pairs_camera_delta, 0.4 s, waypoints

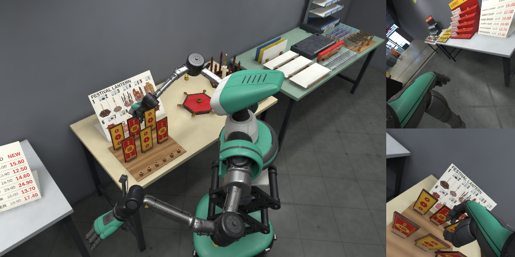R -289 -48 1604, -5 69 72, -67 -56 49, 21, tips 15 29 124, 24 65 125, 6 65 125, -10 41 66, -21 39 60. L -290 364 1040, -4 72 69, 94 -21 27, 96, tips 15 12 123, 21 -106 124, 4 -106 125, -13 -107 122, -28 -104 102. Base. Camera 1323, 3 -72 -69

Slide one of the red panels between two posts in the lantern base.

R: position x=-53 y=+64 z=-39 rotation rx=+0.1 ry=-0.1 rz=+0.8 thumb thumb_x=+0 thumb_y=-1 thumb_z=+0 index index_x=+0 index_y=+0 index_z=+0 middle middle_x=+0 middle_y=+0 middle_z=+0 ring ring_x=+0 ring_y=+0 ring_z=+0 little little_x=+0 little_y=+0 little_z=+0 | L: position x=+0 y=+0 z=+0 rotation rx=+0.0 ry=+0.0 rz=+0.0 | base forward=+0 left=+0 turn_left=+0.0
